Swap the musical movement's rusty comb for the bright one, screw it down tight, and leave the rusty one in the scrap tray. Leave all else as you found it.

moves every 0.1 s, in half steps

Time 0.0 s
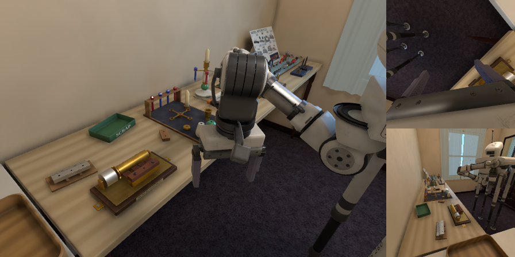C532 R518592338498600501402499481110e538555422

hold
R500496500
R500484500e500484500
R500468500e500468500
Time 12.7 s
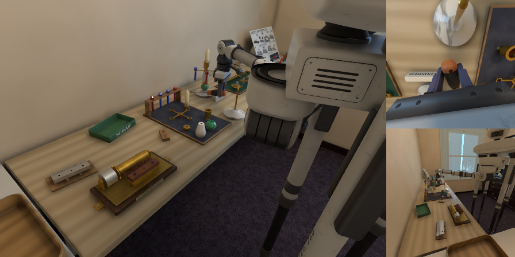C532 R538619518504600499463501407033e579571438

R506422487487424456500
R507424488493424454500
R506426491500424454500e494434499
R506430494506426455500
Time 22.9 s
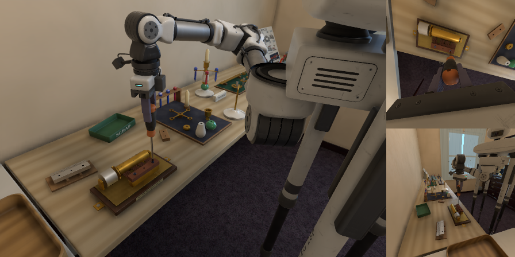C532 R472585389502600499506500600031e542541443

R499506498500382500500e499494498
R501506497500382500500e496504501
R502506499500382500500e500502500
R500506500500382500500e497504499
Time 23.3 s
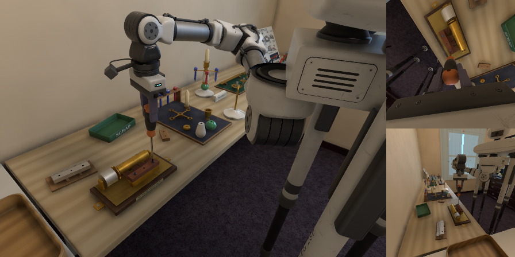C532 R472585389501600502431500572031e541541442

R500506500499382498500e502498499
R500506500499382498500e499510503
R502506499499382498500e504506502
R502506499500382500500e502514503
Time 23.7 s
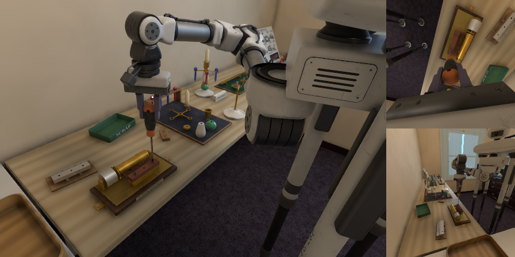C532 R472585389500600503400500498031e541541443

R502506499500382500500e506506501
R500506500499382498500e502512503
R500506500499382498500e506506501
R502506499499382498500e502514503
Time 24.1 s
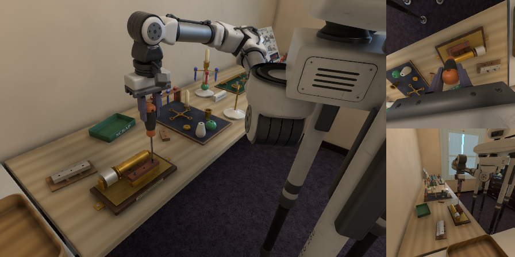C532 R472585389498600502434500425031e542542443

R502506499500382500500e507510503
R502506499500380500500e495524503
R501504502499388498500
R500500500499428498500e487534506
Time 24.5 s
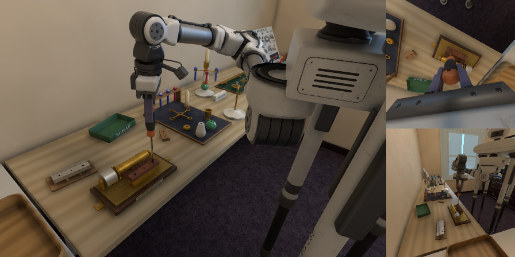C532 R472585389497600500509501400031e542547444

R500494500499478498500
R502492499500542500500e508470494
R502494499500592500500e518450491
R500498500500618500500e522436486
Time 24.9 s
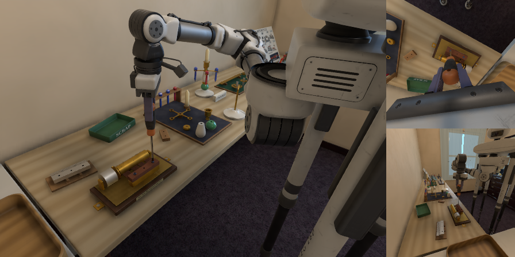C532 R472584389498600501490500401031e543543443

R500498500500622500500
R500498500500622500500
R500500500500622500500
R500500500500622500500e502476492
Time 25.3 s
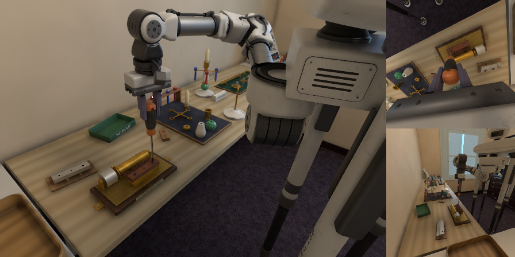C532 R472584389499600502418500443031e546532440

R500498500500622500500e497488495
R499498498500622500500e496494498
R500500500500624500500e493502500
R500500500500624500500e497498499
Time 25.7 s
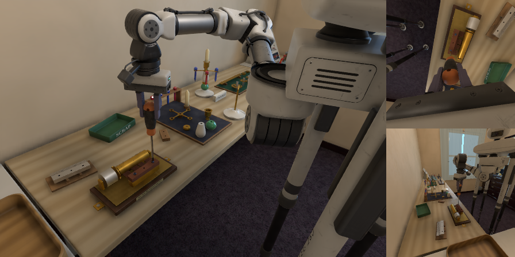C532 R472584389501600503404500527031e545530439

R498500501500622500500e497498499
R500500500500622500500e497506502
R499500498498624501500e503500501
R500500500498624501500e504500499
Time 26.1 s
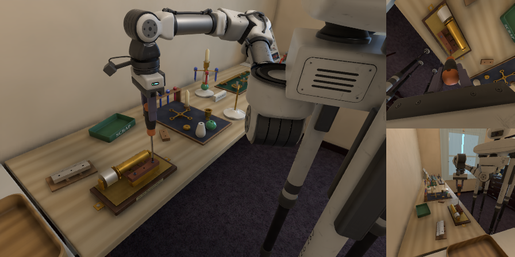C532 R472584389502600501459500591031e545531439

R500498500499622498500e501504502
R500500500499622498500e504500499
R498500501500624500500e506498498
R501500502500624500500e508504502
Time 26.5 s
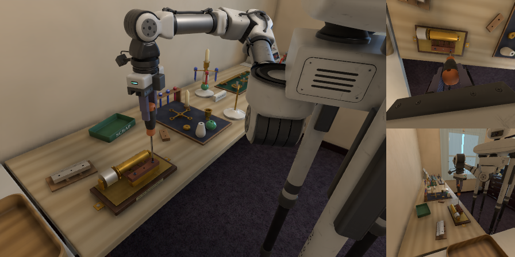C532 R471584389502600499543500590031e546530439

R501498502500622500500e507508503
R500500500500622500500e507500500
R500500500500616500500e504506502
R502500499500574500500
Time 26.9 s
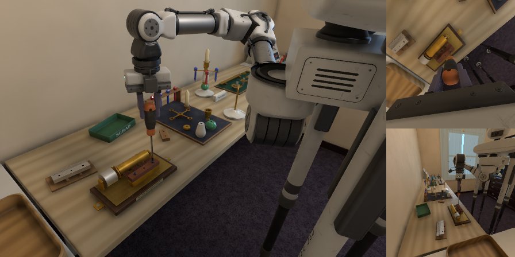C532 R472584389500600498596500527031e547531440

R500500500500530500500
hold
hold
R500506500
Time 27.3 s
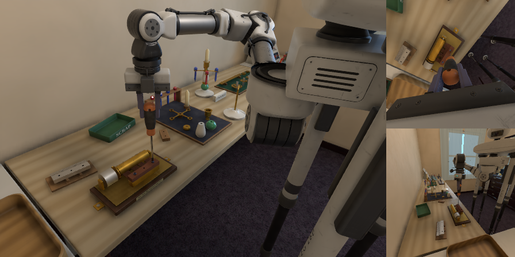C532 R472584389500600498599500514031e547531440

R500512500500492500500
R502510499500452500500
R500504500500408500500
R500504500499382498500
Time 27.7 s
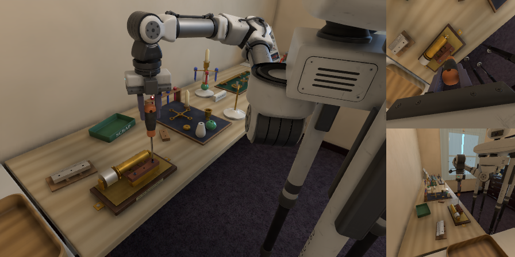C532 R472585389500600498590500544031e545537441

R500504500499376498500e482540512
R502504499500376500500e489520505
R502504499500376500500e497498499
R500504500499374498500e496492498
